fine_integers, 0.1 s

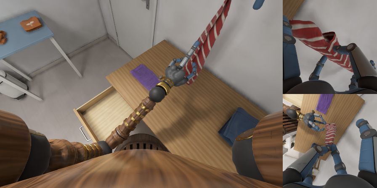R 622 -319 1387, -1 0 -100, 38 -92 0, 0, tips 0 -2 177, 115 0 177, 10 7 182, -116 0 177. L 574 -275 1058, 72 -69 4, 69 72 0, 36, tips 0 28 179, 145 0 159, 0 -28 179, -146 0 158. Base. Head 0 63. Camera 98 -3 1592, 45 0 -89, 0 -100 0
62177,-31893,138675,-30781,-6087,80,0,0,-172,17708,11531,-3,17690,979,667,18199,-11558,21,17745,57434,-27475,105771,5801,14547,-6054,3563,0,2760,17904,14470,-16,15881,8,-2763,17886,-14593,-10,15770,0,0,0,17,10996

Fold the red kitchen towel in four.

62161,-31910,138688,-30790,-6069,86,0,0,3045,14944,11596,-3,17707,36,-5213,12969,-11555,21,17748,57560,-27251,105792,6138,14464,-6395,3530,0,2765,17901,14690,-15,15721,8,-2733,17885,-14583,-10,15776,0,1,3,40,10993
